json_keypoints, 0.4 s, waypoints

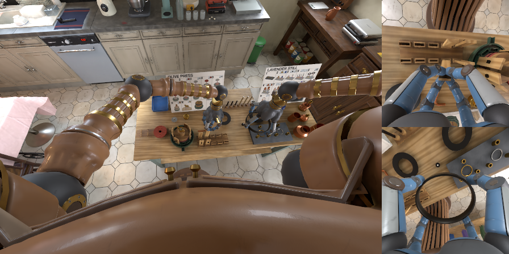R 421 -464 1021, 0 0 -100, -96 -27 0, 140, tips 0 -79 179, 79 0 179, 0 80 179, -80 0 179. L 461 -178 907, -31 15 -94, -68 66 32, 6, tips 0 12 177, 11 2 176, -2 -14 177, -13 -3 177. Base. Camera 97 -13 1743, 42 -4 -91, -11 -99 0
{"right": {"points": [421.0, -464.0, 1141.5, 498.2, -442.4, 1021.5, 343.9, -485.5, 1021.5], "thumb": [0.0, -79.3, 179.2], "index": [79.5, 0.4, 178.8], "middle": [0.2, 80.5, 179.1], "ring": [-80.0, -0.1, 178.9]}, "left": {"points": [497.6, -196.1, 1019.5, 451.9, -169.6, 910.9, 469.9, -186.9, 902.3], "thumb": [0.0, 12.3, 177.0], "index": [11.0, 2.1, 176.1], "middle": [-2.3, -13.7, 176.9], "ring": [-13.2, -3.0, 176.8]}, "base": [0.0, 0.0, 0.000]}

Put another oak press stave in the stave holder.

{"right": {"points": [421.0, -462.1, 1142.7, 491.2, -442.8, 1022.9, 351.3, -482.0, 1022.6], "thumb": [-1.0, -62.2, 177.8], "index": [46.4, 5.3, 173.9], "middle": [-0.8, 44.4, 175.1], "ring": [-42.1, 3.9, 174.0]}, "left": {"points": [460.0, -163.2, 1024.5, 437.2, -155.6, 906.5, 451.8, -169.8, 904.5], "thumb": [-2.0, -13.5, 158.2], "index": [-19.0, -18.0, 152.0], "middle": [10.7, 22.4, 147.9], "ring": [22.8, 18.0, 145.8]}, "base": [-0.2, 0.0, 0.000]}
